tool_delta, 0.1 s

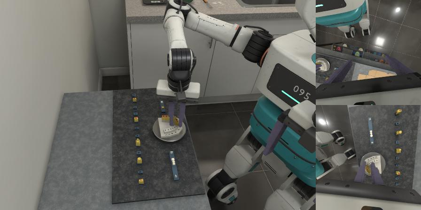R 82 641 575, 3 100 0, -99 3 15, 20. L 320 490 293, 0 100 0, 51 0 -86, 128. Camera 1584, 2 70 72, 100 -3 0

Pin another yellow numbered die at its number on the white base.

R535513488500500496503 L500500500500500500500
